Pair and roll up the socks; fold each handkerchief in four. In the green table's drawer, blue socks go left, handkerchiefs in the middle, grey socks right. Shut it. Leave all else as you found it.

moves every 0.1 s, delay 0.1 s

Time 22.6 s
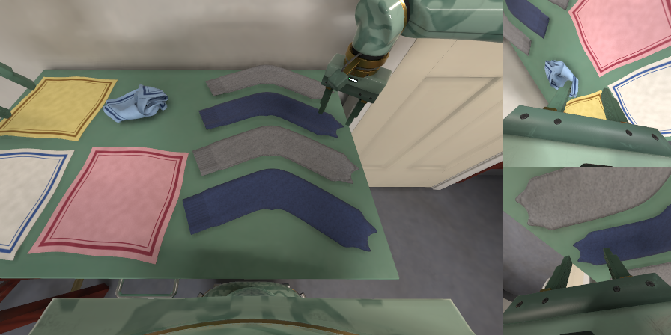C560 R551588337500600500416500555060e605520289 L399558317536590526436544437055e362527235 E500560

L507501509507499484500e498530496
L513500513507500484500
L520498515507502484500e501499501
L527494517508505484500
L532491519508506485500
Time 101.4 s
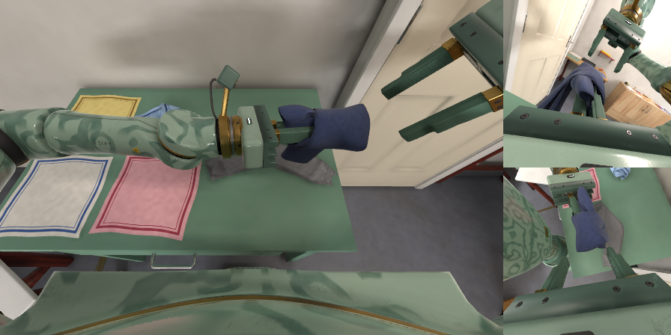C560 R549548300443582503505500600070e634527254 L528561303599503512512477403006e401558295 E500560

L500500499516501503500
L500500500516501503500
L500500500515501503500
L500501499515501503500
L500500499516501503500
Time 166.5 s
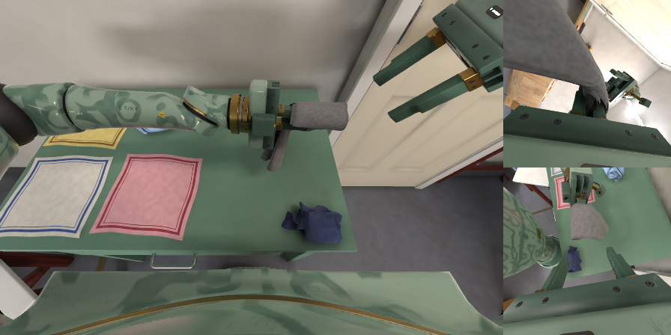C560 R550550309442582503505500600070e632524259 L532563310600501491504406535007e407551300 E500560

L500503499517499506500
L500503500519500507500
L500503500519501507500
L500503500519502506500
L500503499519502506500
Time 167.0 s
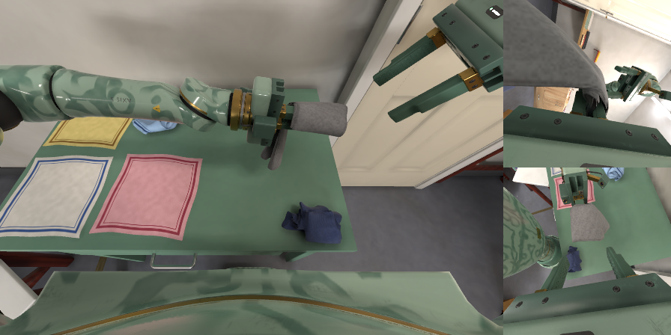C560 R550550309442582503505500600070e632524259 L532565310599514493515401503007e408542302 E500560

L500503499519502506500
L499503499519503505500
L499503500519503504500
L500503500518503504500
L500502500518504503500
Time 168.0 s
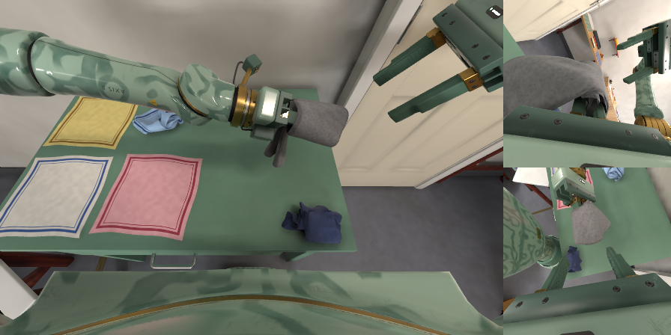C560 R550550309442582503505500600070e632524259 L531568311596528497520424438007e410533303 E500560

L500501500518504498500
L500501500518504498500
L500500500518504498500
L500501500518504498500
L499501500518504497500
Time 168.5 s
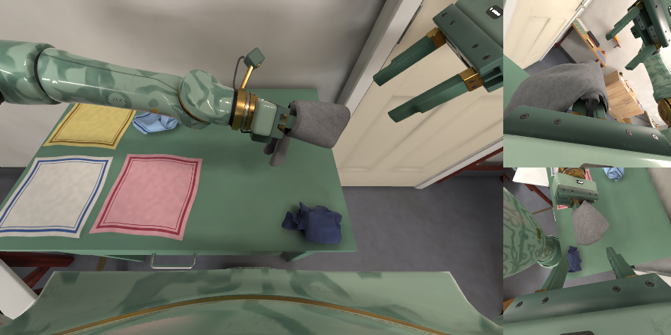C560 R550550309442582503505500600070e632524259 L532568311597526498513445417007e409536303 E500560

L499500500518505497500
L500501500518505498500
L500501499517504499500
L500500499511502499500
hold
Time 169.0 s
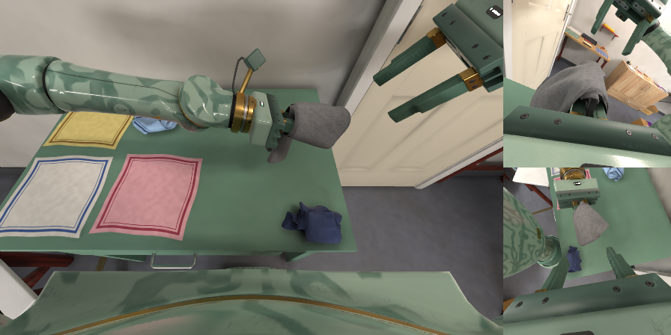C560 R550550309442582503505500600070e632524259 L531569311597523498504474403007e408541302 E500560

hold
hold
hold
hold
hold
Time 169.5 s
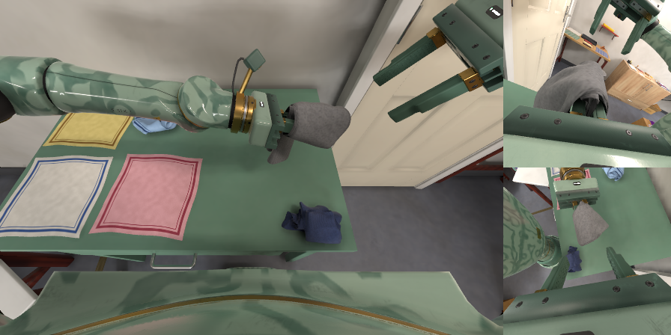C560 R550550309442582503505500600070e632524259 L531569311597523498504475403007e408541302 E500560

hold
hold
hold
hold
hold
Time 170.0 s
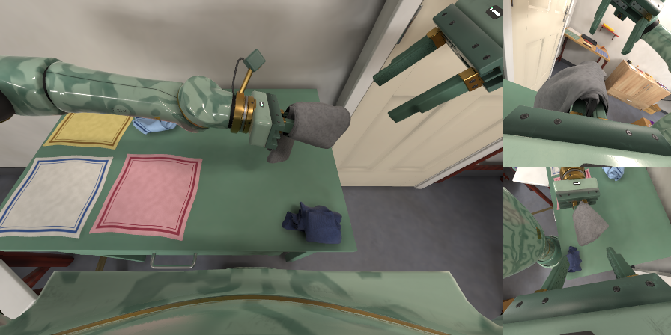C560 R550550309442582503505500600070e632524259 L531569311597523498504474403007e408541302 E500560

hold
hold
hold
hold
hold
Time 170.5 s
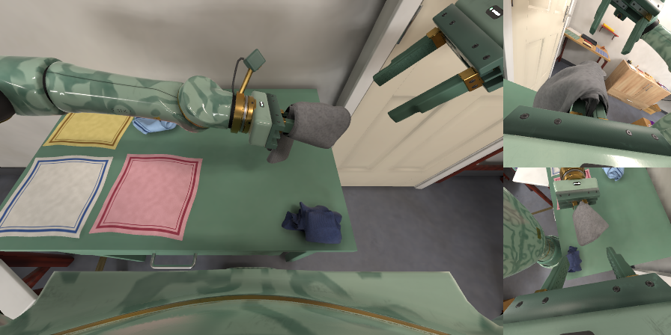C560 R550550309442582503505500600070e632524259 L531569311597523498504474403007e408541302 E500560

hold
hold
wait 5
L500500499502500501500
L500501499508502503500
L500502500515504504500
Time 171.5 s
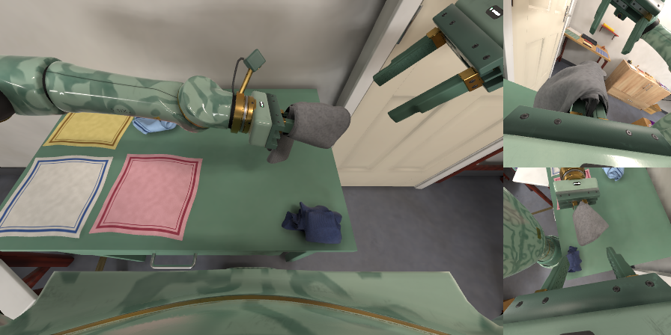C560 R550550309442582503505500600070e632524259 L532569311597524499504477403007e408539302 E500560

L500503500518505505500
L499503500518505506500
L499503499518505506500
L499502499518505505500
L499502500518506504500
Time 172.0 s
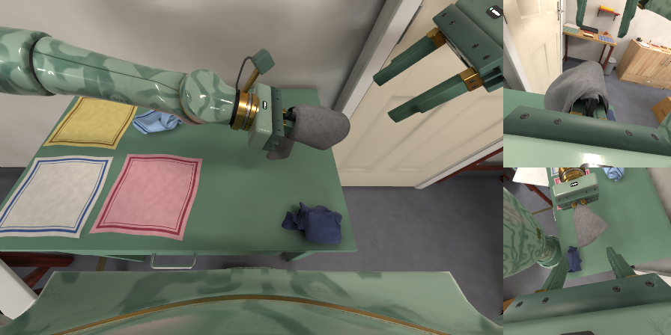C560 R550550309442582503505500600070e632524259 L531571311594533499496508400007e411529303 E500560

L500502500518507503500
L500502500517506503500
L500502500517506502500
L499501500518507501500
L499501500518507500500
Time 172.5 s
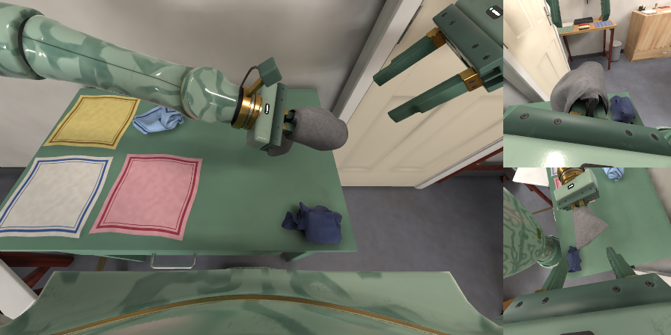C560 R550550309442582503505500600070e632524259 L531572311592539500483539410007e413525304 E500560

L499501500517507500500
L500501499517507499500
L500501500518507499500
L500501500518507499500
L500501500517508499500
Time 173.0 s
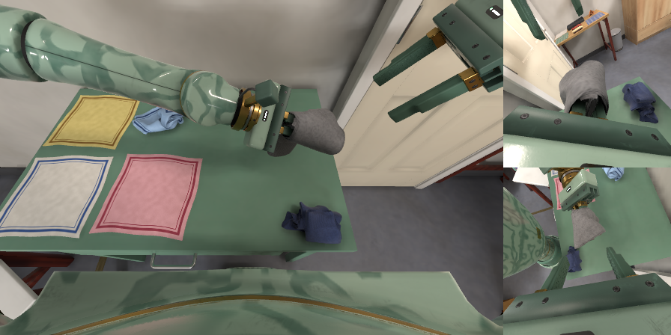C560 R550550309442582503505500600070e632524259 L531573311592538500474564427007e413525304 E500560

L500500499517508498500
L500501499517508498500
L500501499518508499500
L500501499518507499500e498506500
Re500497499 L499501499518508499500e499507500
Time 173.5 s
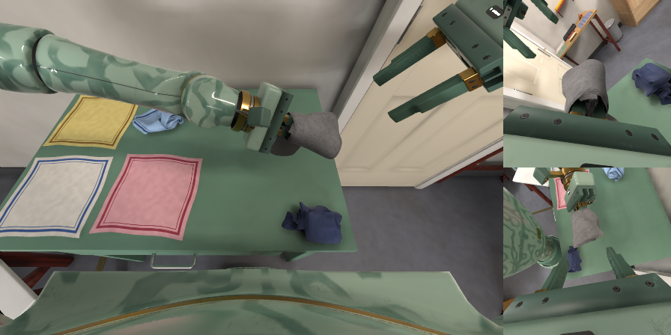C560 R550550309442582503505500600070e632524259 L531573311593536498466585459007e411532304 E500560

L499501500517508499500
L500501500517508500500
L500501500518508500500
L500501499518508499500
L499501500518507499500
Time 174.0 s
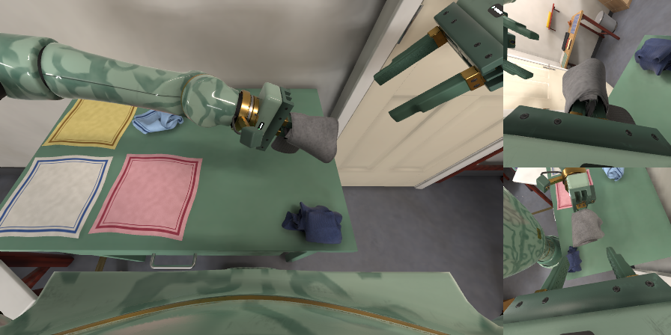C560 R550550309442582503505500600070e632523258 L531574311593537496463593493007e410537303 E500560

L499501500516506499500
L500500499510504500500
hold
hold
L500500499
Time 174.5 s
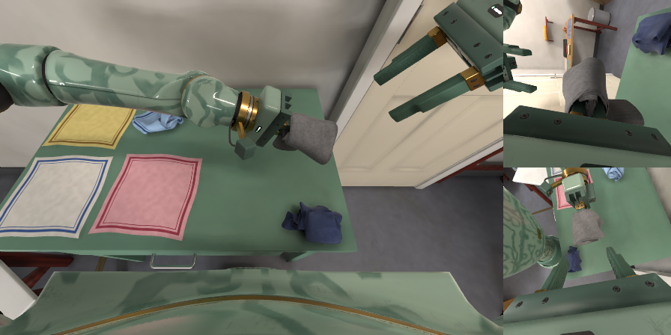C560 R550550309443582503505500600070e632523258 L531575311593537496464592513007e410538303 E500560

hold
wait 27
L500500500507501500500
L500501500514502500500
L501501500517503500500
L500501500516503500500e513464501
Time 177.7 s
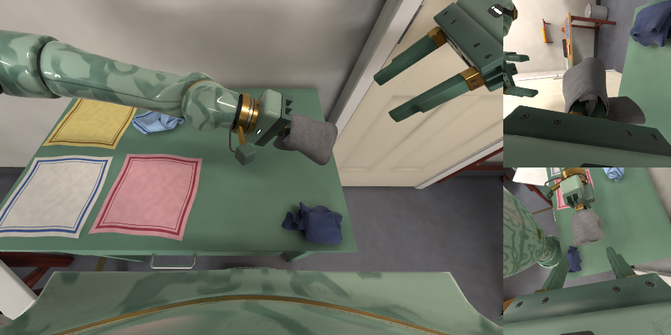C560 R550550309443582503505500600070e632523258 L531575311593537500464589528007e413529304 E500560

L500501500516504500500
L499501500517504500500e516473500
L499502500516505501500
L500501501516506501500
L500500500516507501500e505490499
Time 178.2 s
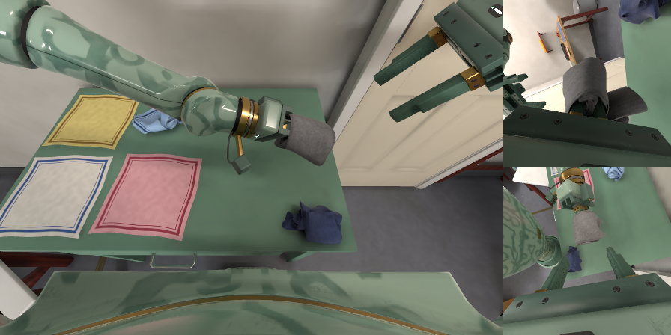C560 R550549309442582503505500600070e632523258 L531576312593537503468576556007e419517304 E500560

L499501499517508501500
L500501499517510500500
L500502499516510500500e503501501
L499501499516511500500
L500501498516512499500
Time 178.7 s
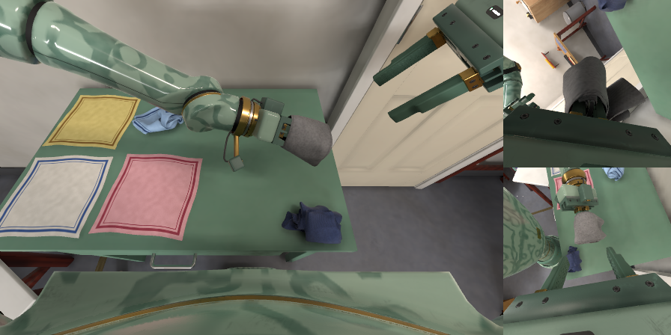C560 R550549309443582503505500600070e632523258 L531577311593538498479555581007e421515304 E500560

L500500498516512498500
L500501498516512498500
L500501499516512498500
L500501499516512497500
L500501498516512496500
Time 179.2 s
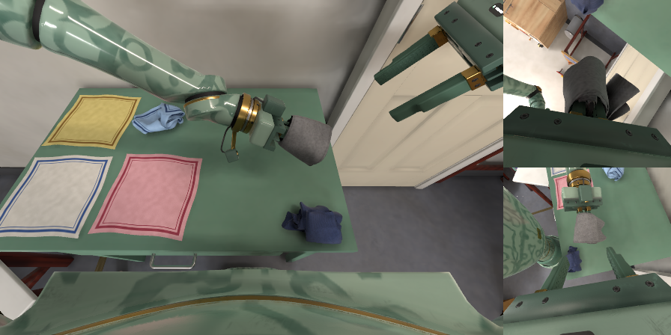C560 R550549309443582503505500600070e632523258 L531577311592536488501529596007e426512304 E500560

L499501498516512495500
L499501499516511495500
L500500498515510494500e503502501
L500500498516510494500
L500500498516510494500e497513503
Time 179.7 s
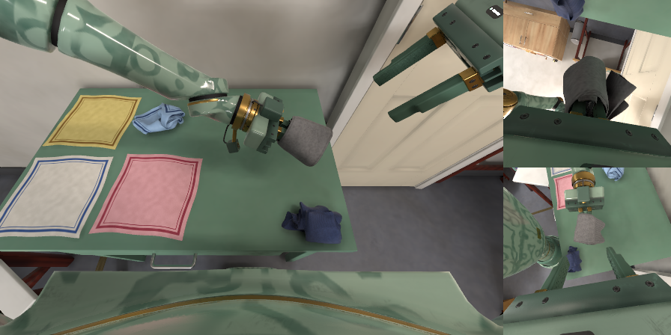C560 R550551310443582503505500600070e632523258 L531579311592533479523499597007e428514305 E500560

L500501499515509494500
L500500500515509493500e494516503
L500499499516509493500
L499500499516509493500
L499500499515509492500
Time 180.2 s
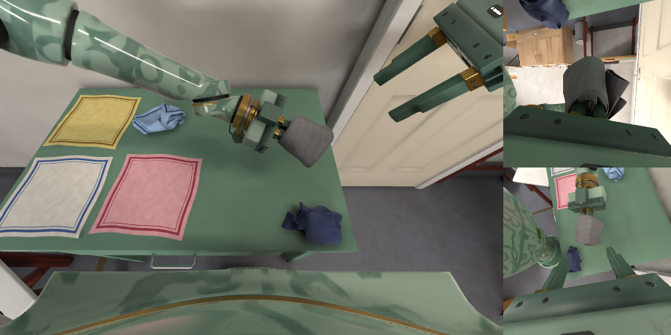C560 R550550309442582503505500600070e632523258 L530579310592529472537469587007e425520306 E500560

L500501498515510492500
L500501498515511492500
L499500498515511492500
L499500498515512492500
L499501498515513492500
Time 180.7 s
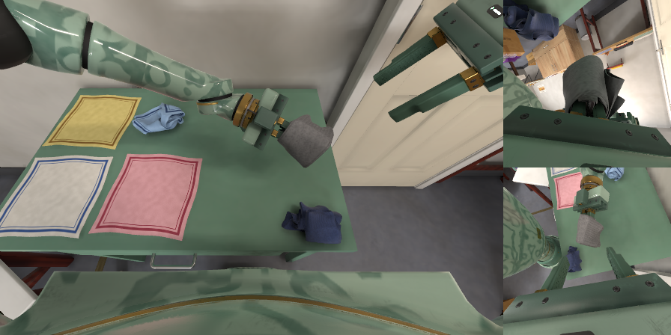C560 R550550309443582503505500600070e632523258 L530579309588525460546441566007e427525307 E500560

L499501497515514491500
L499501497514515490500
L498501498514515490500
L498501498512514491500
L499500498508509494500
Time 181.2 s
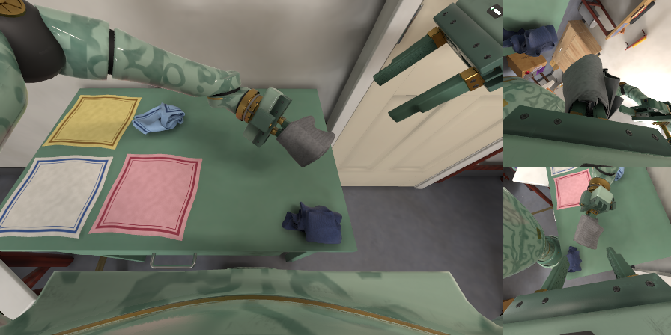C560 R550550309443582503505500600070e632523258 L529580308579523444548419535007e432530308 E500560

hold
hold
hold
hold
R497503500500503499503 L500499501501500499500
R494506500499506499509 L500499504
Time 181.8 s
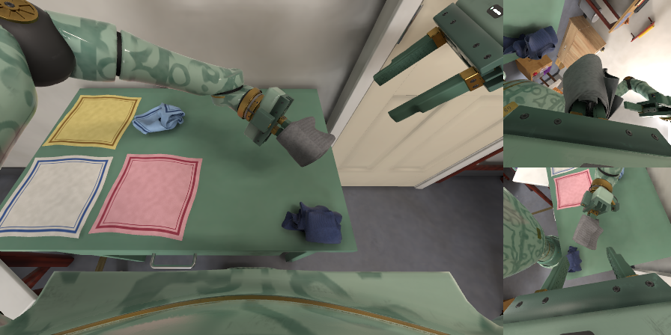C560 R550550309443582504507500600071e632523258 L529580308578522442547418532007e432531308 E500560

R491510501499508498500 L500500507502501499500
R489513502499511497505 L501500508503501498500
R489514502499512496500 L501500508503501498500
R489514502499512496506 L501500508502500498500
R489515502499513497500 L501500508502501498500
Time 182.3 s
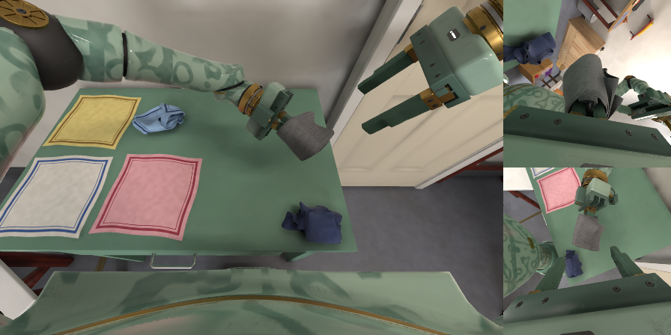C560 R544557311450586512526501597090e630523262 L530580312578522442545415528007e434533309 E500560

R490515502499513497506 L500499507503501498500
R491515502499512497500 L500499506503501498500
R491515501499512497506 L500500505503500498500
R492515501499512496500 L501500504503500498500
R492515502499512496504 L501499503503501498500
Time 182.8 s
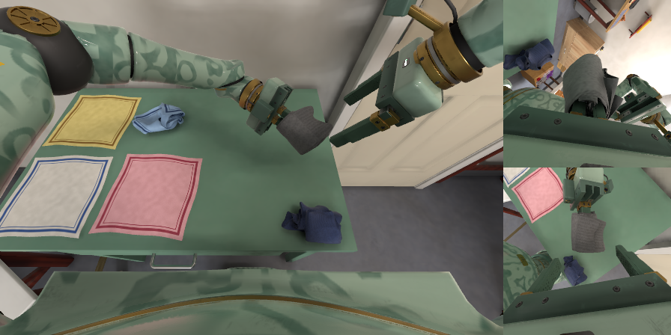C560 R539566312459589521548501588102e627522268 L530580316579522442542412524007e436535309 E500560

R492516502500511497500 L500499502
R492516501500509498500 L500500501502500499500
R493515502500505499500
R493516502500502499500e494502510
R493516503e493502510
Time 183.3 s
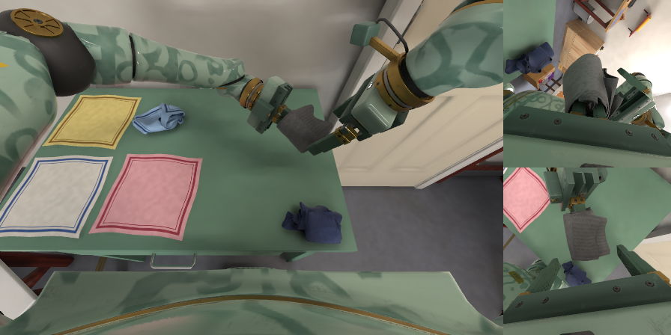C560 R535575314466590526559500580106e622522275 L530580316578523442541411521007e436535309 E500560

R492516503500500500500e493504510
R493516504e494506509
R494517505e494508509
R494518505e494508509
R494517505
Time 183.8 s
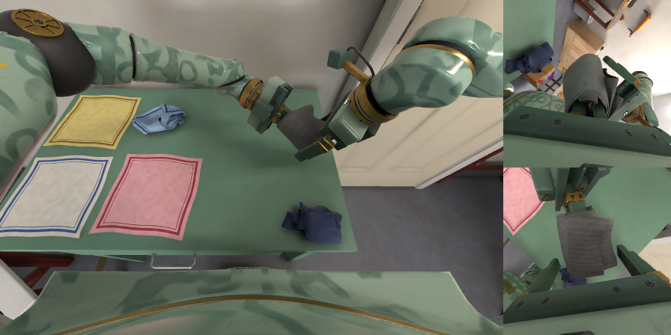C560 R532585316466591525559500580106e619525281 L530580316578523442541411521007e436535309 E500560

R496513504
R497509503
R498504501
hold
hold
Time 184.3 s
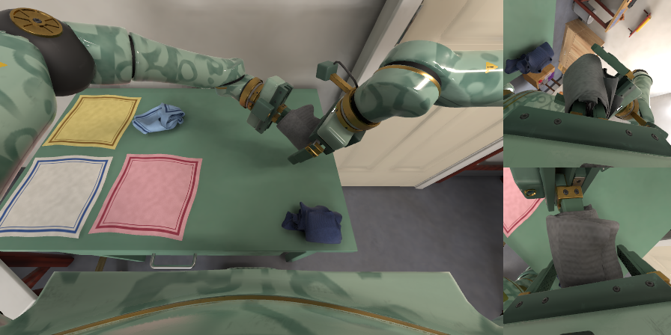C560 R530589318466591526560500580106e617528283 L530580316578522442541411521007e436535309 E500560

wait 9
R500500499500500500497
R499499499
R498499499500500500497
R498499499
R498499498500500500497
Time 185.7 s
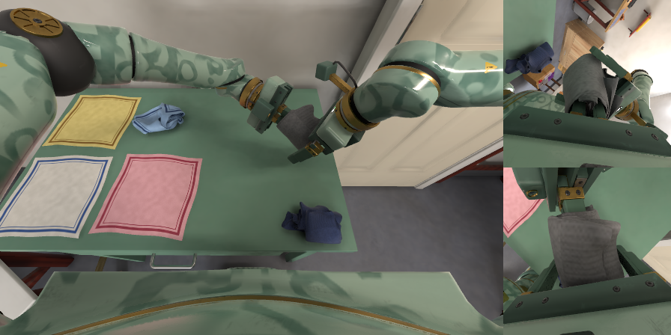C560 R530589318466591526560500580101e617528283 L530580316578522442541411521007e436535309 E500560

R498499498
R498499499500500500497
hold
R500500499500500500497
hold
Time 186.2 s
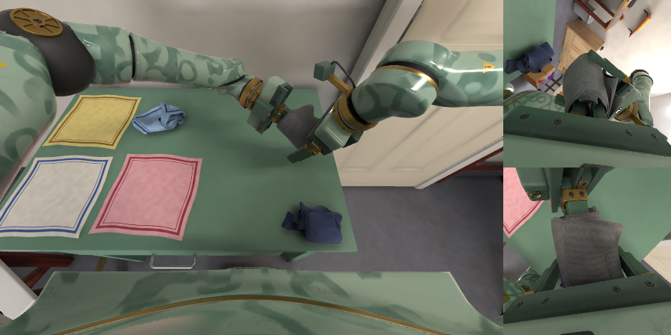C560 R529589317466591525560500580092e617527284 L530580316578522442541411521007e436535309 E500560

R500500499500500500497
hold
R500499500500500500497
hold
R500499500500500500497
